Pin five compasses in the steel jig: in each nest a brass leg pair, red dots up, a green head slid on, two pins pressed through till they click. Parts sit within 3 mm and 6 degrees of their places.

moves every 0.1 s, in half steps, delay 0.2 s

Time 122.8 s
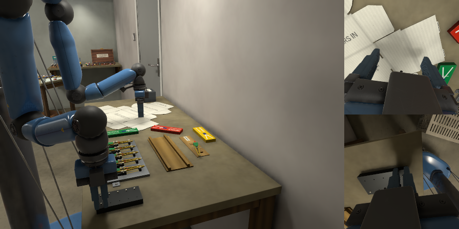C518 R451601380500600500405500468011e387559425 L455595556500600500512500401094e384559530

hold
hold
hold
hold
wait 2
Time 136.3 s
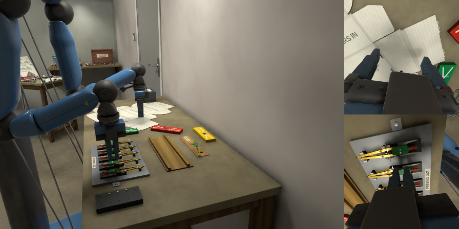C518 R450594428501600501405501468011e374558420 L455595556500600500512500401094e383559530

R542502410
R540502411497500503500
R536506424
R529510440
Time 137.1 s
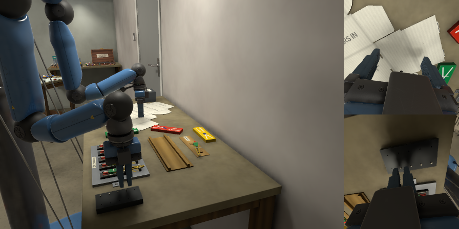C518 R464597397500600501405500468011e391560421 L455595556500600500512500401094e384559530

R500500500
hold
hold
R500506500
R500512500
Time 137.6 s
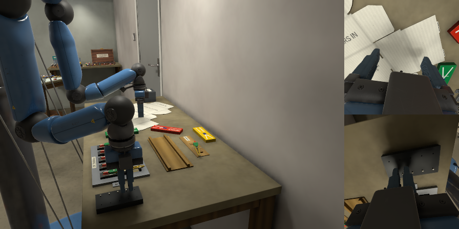C518 R465598395500600500405500468011e392560421 L455595556500600500512500401094e384559530

R499510501
R500506500
hold
R500500500
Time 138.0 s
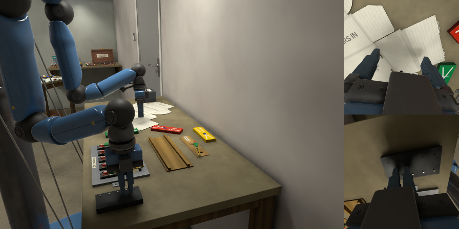C518 R465600395500600500405500468011e392560421 L455595556500600500512500401094e384559530

R500500500500500500489
hold
hold
hold
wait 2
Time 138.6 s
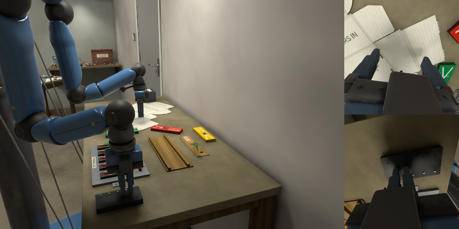C518 R465601395500600500405500468004e392560421 L455595556500600500512500401094e384559530

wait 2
R500488500
R498478504
R492476515
R486478532
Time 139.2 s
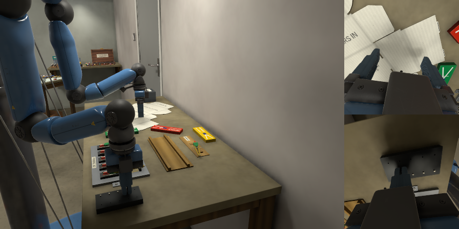C518 R465599395500600500405500468003e392560421 L455595556500600500512500401094e384559530

R478482550
R469488567
R463494581
R459498592
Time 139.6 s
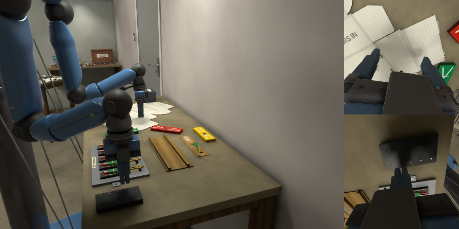C518 R461595404500600500405500468003e386559422 L455595556500600500512500401094e384559530

R458500596
R458500596
R458500596
R458502596
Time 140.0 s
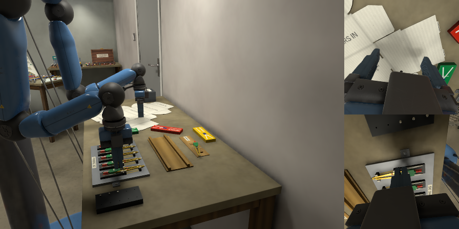C518 R453594421500600499405500468003e377558421 L455595556500600500513500401094e384559530

R456502597
R458500596
R466502581
R473504565
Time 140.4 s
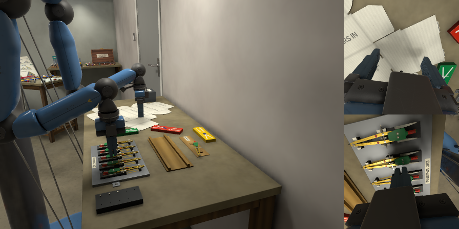C518 R443594445500600499405500468003e374557411 L455595556500600500512500401094e384559530

R481506547
R487506531
R494504517
hold
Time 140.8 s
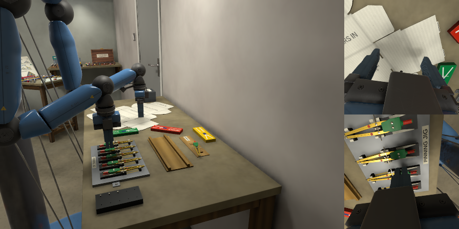C518 R437595458500600500405500468003e378558409 L455595556500600500512500401094e384559530

hold
hold
R500502500
R500506500
R500510500
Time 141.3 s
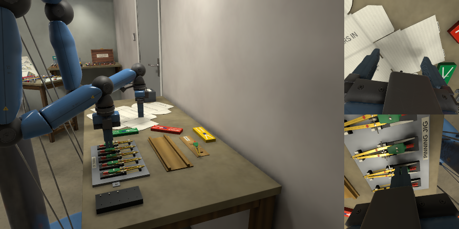C518 R437596459500600500405500468003e378558409 L455595556500600500512500401094e384559530

R501510499
R500506500
R500502500
hold
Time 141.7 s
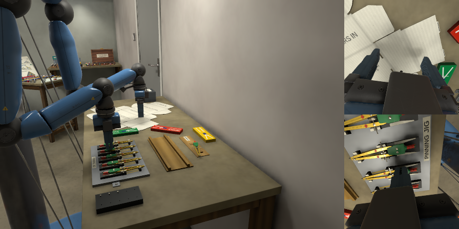C518 R437598459500600500405500468003e378558409 L455595556500600500512500401094e384559530

hold
R500506500
R499512499
R499516499
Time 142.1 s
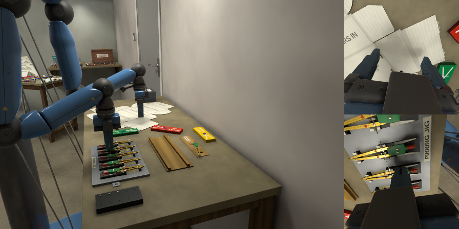C518 R437598459500600500405500468003e378558409 L455595556500600500512500401094e384559530

R500516500
R500510500
hold
hold
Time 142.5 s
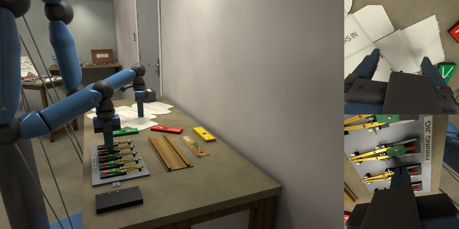C518 R437599459500600500405500468003e377558409 L455595556500600500512500401094e384559530

R500504500
R500500500500500500510
R500498500500500500508
hold
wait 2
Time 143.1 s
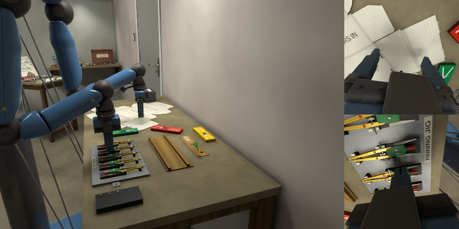C518 R437599459500600500405500468009e377558409 L455595556500600500513500401094e384560530

hold
hold
hold
R504488483
R511476465
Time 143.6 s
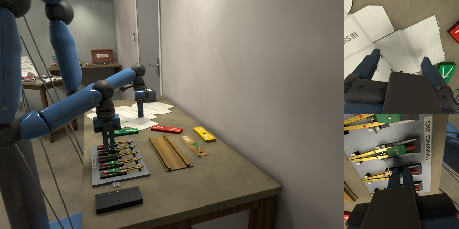C518 R437599459500600500405500468011e377558409 L455595556500600500512500401094e384559530

R519476447
R524486432
R527492418
R532496405
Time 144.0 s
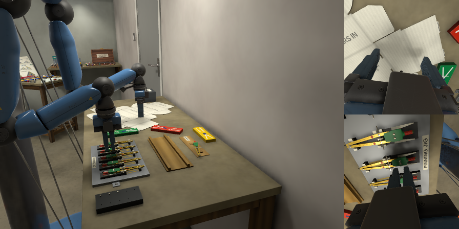C518 R440595450500600501405500468011e375557410 L455595556500600500512500401094e384559530

R534498401
R535500400
R535500400
R535500400
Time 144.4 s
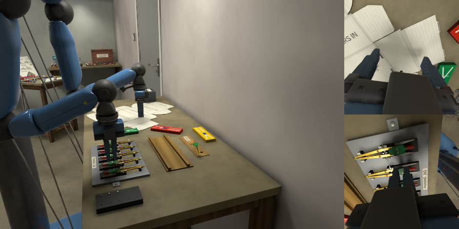C518 R448594427500600501405500468011e371557419 L455595556500600500513500401094e383559530

R534502398
R534502401
R529506416
R524510432
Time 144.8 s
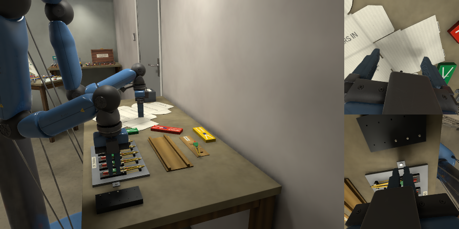C518 R455595405500600501405500468011e381559424 L455595556500600500512500401094e383559530

R518516451
R513520469
R505512485
hold
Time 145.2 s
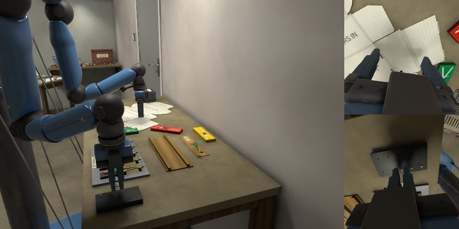C518 R459597394500600501405500468011e387560423 L455595556500600500512500401094e384559530

R500500500
hold
hold
hold
R500506500
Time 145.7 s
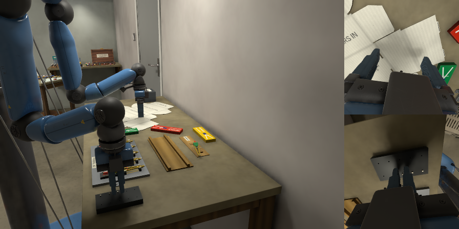C518 R459599393500600500405500468011e388560423 L455595556500600500512500401094e384559530

R500510500
R500510500
R500506500
R500504500
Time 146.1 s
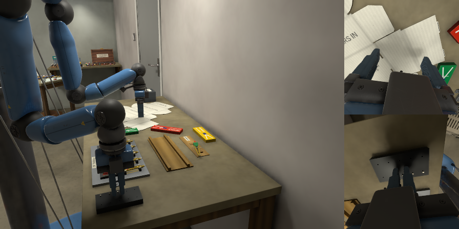C518 R459600393500600500405500468011e388560423 L455595556500600500512500401094e384559530

hold
hold
R500498500500498500489
hold
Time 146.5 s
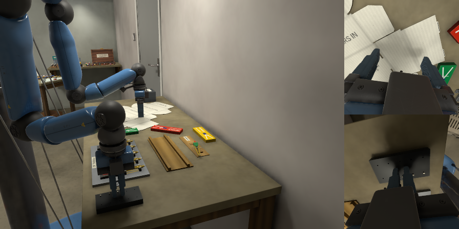C518 R459601393500600500405500468011e387560423 L455595556500600500512500401094e384559530

hold
hold
hold
hold
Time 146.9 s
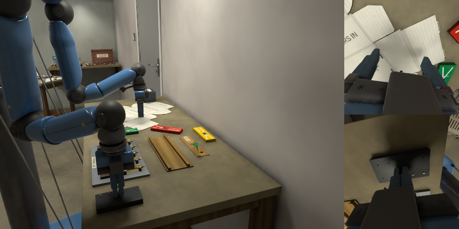C518 R459601393500600500406500467004e388560423 L455595556500600500512500401094e384559530

hold
hold
R499500501500500500510
R499500501500500500506
R500500500
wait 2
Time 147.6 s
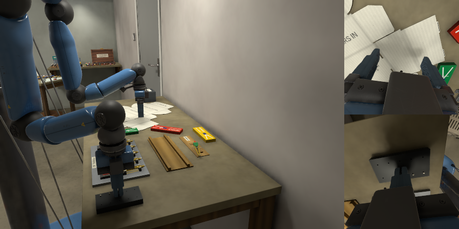C518 R459601393500600500406500467003e387560423 L455595556500600500512500401094e384559530

hold
hold
hold
R500500500500498500492
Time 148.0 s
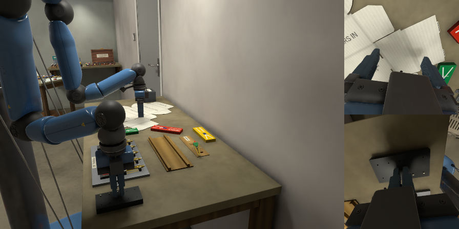C518 R459601393500600500406500467008e387560423 L455595556500600500512500401094e384559530

hold
hold
hold
hold
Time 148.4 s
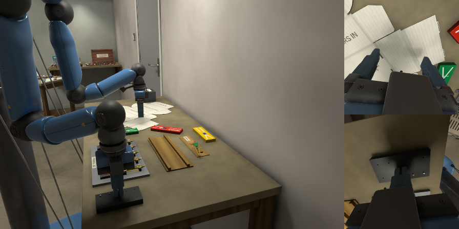C518 R459601393500600500406500466003e387560423 L455595556500600500512500401094e384559530

hold
R499490499
R497480503
R494474517
R489476532
R484482550
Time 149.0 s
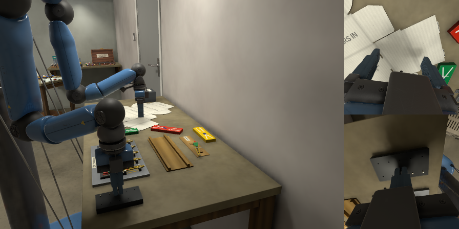C518 R459598394500600500406500466003e387560423 L455595556500600500512500401094e384559530

R477488567
R471494581
R468498592
R468500598
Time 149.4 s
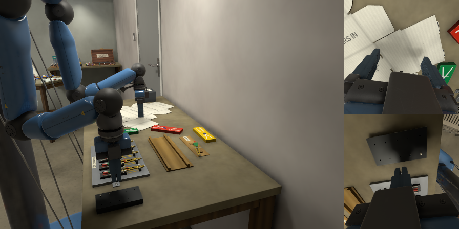C518 R455594406500600500406500466003e379559424 L455595556500600500512500401094e384559530

R468500598501502499500
R466500596
R466500596
R468500598
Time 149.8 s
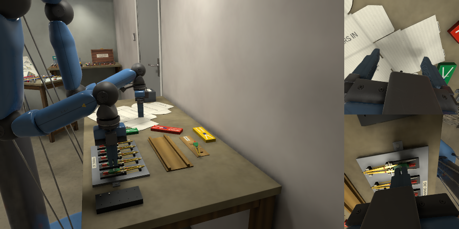C518 R447594428500600499406500467003e370557417 L455595556500600500512500401094e384559530

R468502595
R473504582
R479504566
R487504548
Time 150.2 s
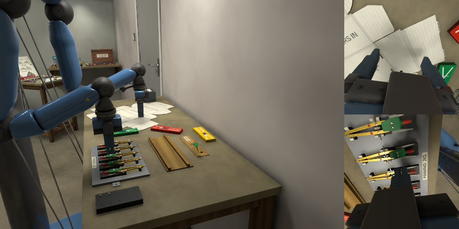C518 R440595448501600499406500467003e374557410 L455595556500600500512500401094e384559530

R492506532501502501500
R495504515
hold
hold
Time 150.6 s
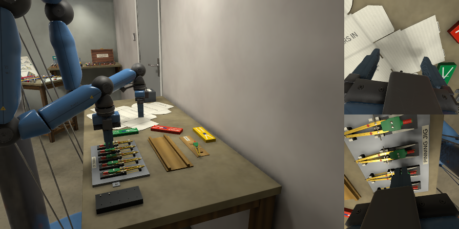C518 R437596457500600500405500467003e377558409 L455595556500600500512500401094e384559530

R500504500
R501506501
R501510501
R500510500
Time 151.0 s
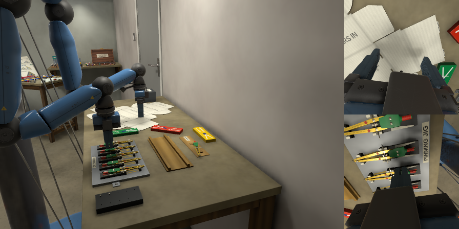C518 R437596458500600500405500468003e377558409 L455595556500600500512500401094e384559530

R499506499
hold
hold
R500506500
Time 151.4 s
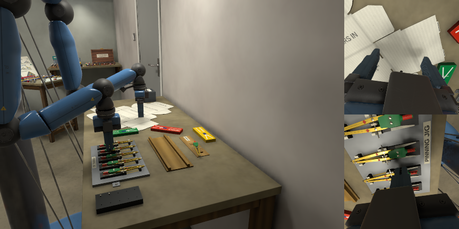C518 R437598458500600500405500468003e377558409 L455595556500600500512500401094e383559530

R500512500
R500514500
R500514500
hold
hold
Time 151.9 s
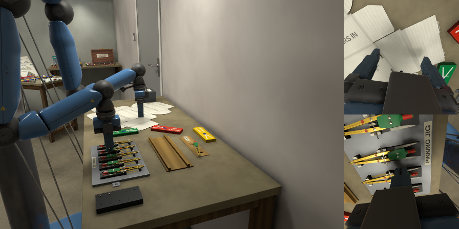C518 R437599458500600500405500468003e376557409 L455595556500600500512500401094e384559530

hold
R500506500
R500500500500500500510
R500500500500500500508
hold
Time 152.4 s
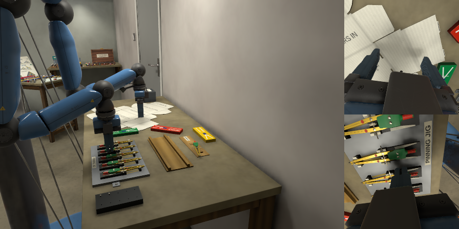C518 R437599458500600500405500468003e376557409 L455595556500600500512500401094e383559530

hold
hold
hold
hold
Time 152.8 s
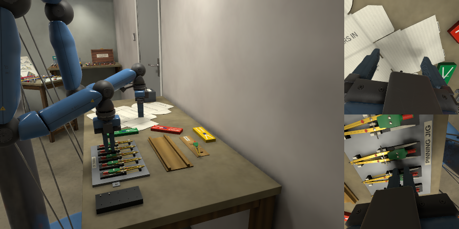C518 R437599458500600500405500468011e376558409 L455595556500600500513500401094e384560530

hold
R504486483
R508474465
R513476447
R516486431
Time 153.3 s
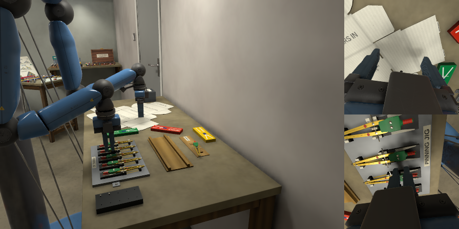C518 R438596454500600500405500468011e375557409 L455595556500600500512500401094e384559530

R520494416
R524496405
R525498401
R524500399
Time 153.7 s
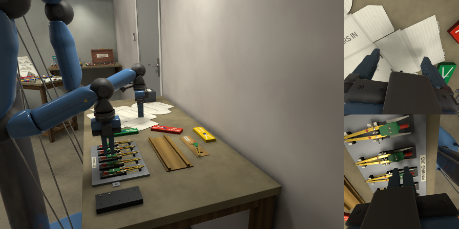C518 R443594436500600501405500468011e368556414 L455595556500600500512500401094e384559530

R524500399
R527500399
R527502399
R525502401
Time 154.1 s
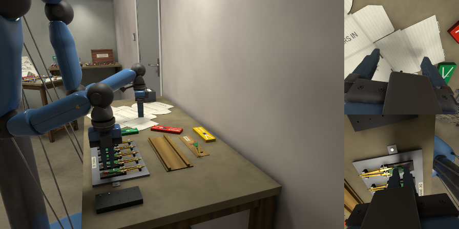C518 R448594414500600501405500468011e372557424 L455595556500600500513500401094e383559530

R520506413
R516510431
R512516451
R508520468
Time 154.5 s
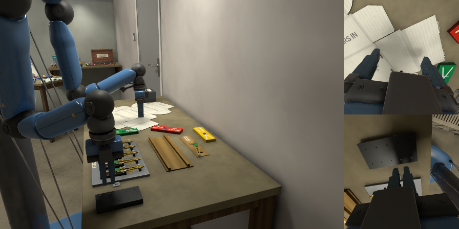C518 R452596395500600501405500468011e382559425 L455595556500600500512500401094e383559530

R505512485
hold
R500500500
hold
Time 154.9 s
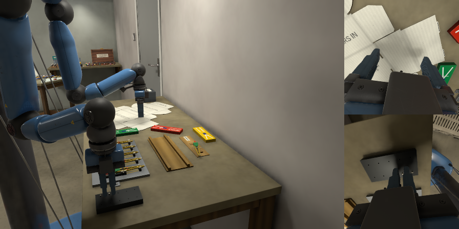C518 R454598391500600500405500468011e384559425 L455595556500600500512500401094e384559530

hold
R500506500
R500512500
R500510500
R500506500
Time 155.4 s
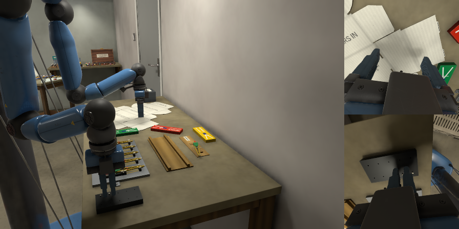C518 R454600391500600500405500468011e384559425 L455595556500600500512500401094e384559530

hold
hold
R500500500500500500489
hold
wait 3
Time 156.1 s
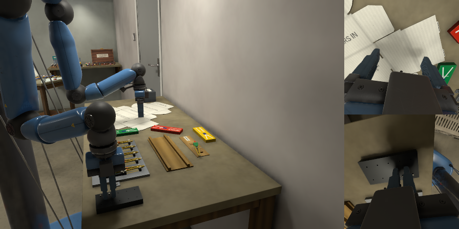C518 R454601391500600500405500468011e383559425 L455595556500600500512500401094e384559530

hold
hold
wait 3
R500488500
R500478503
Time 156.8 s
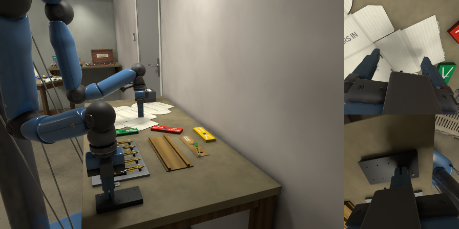C518 R454601391500600500405500468003e383559425 L455595556500600500512500401094e384559530

R496476517
R490478534
R485482555
R480488573
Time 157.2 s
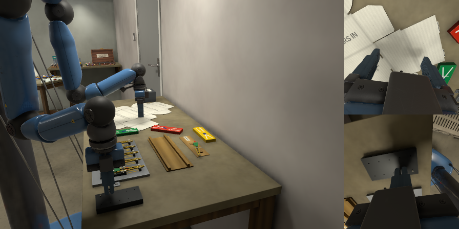C518 R453597394500600500405500468003e382559425 L455595556500600500512500401094e384559530

R475494588
R472498599
R472500605
R472500605
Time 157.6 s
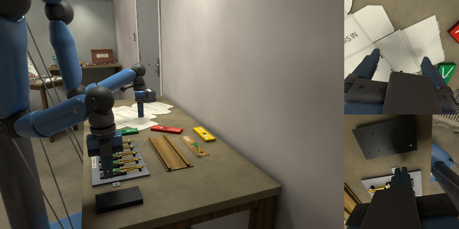C518 R449594408500600499405500468003e374558425 L455595556500600500513500401094e384559530

R472500605
R475502605
R475502605
R473500606
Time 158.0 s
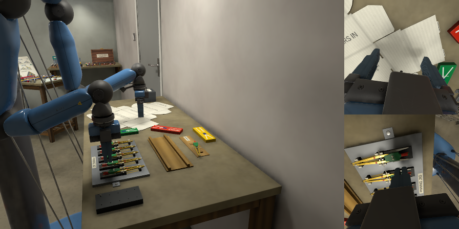C518 R442594434500600499405500467003e368556413 L455595556500600500512500401094e384559530

R470500606
R473500604
R478502588
R482504571
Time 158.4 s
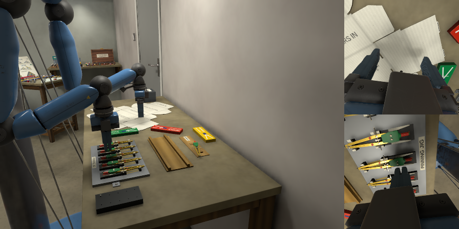C518 R436594457500600499405500467003e378558409 L455595556500600500512500401094e384559530

R488506552
R492506535
R494504517
hold
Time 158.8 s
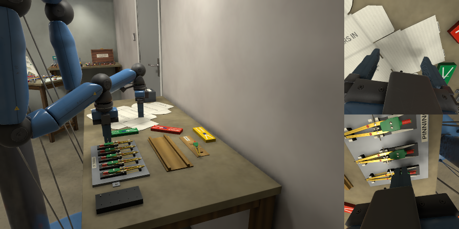C518 R433595470500600500405500468003e384559411 L455595556500600500512500401094e384559530

hold
hold
R503504500
R503508500
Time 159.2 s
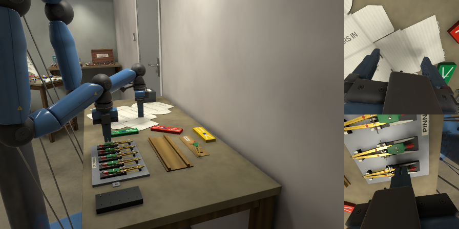C518 R432596472500600500405500468003e385559412 L455595556500600500512500401094e384559530

R500510500
R499510499
hold
R500502500
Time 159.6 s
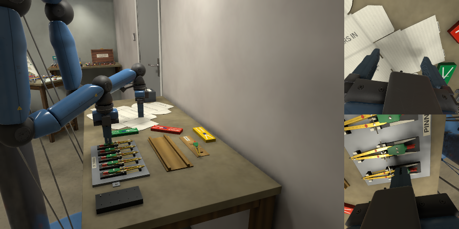C518 R432598472500600500405500468003e384559412 L455595556500600500512500401094e383559530

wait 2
R500506500
R500510500
R500514500
R500514500
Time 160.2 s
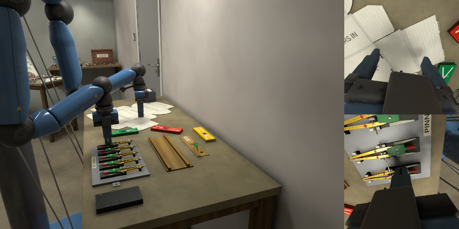C518 R432598472500600500405500468003e384559411 L455595556500600500512500401094e384559530

hold
hold
hold
R500506500
